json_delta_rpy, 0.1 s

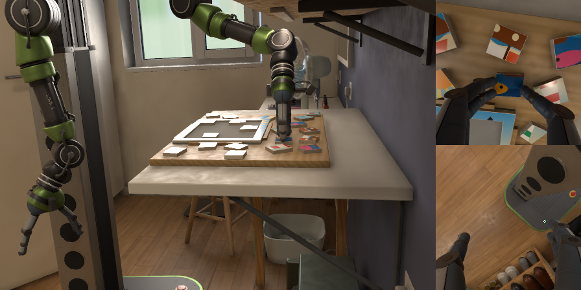R -104 -267 676, -8 11 -99, 67 74 3, 126, tips 0 -75 146, 12 74 147, -12 74 147. L 516 -128 906, 0 1 -100, -12 -99 -1, 38, tips 0 28 145, 12 -27 146, -12 -27 147. Base. Camera 422 -1253 1166, -7 97 -25, 100 6 -5

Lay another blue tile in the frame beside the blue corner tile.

{}
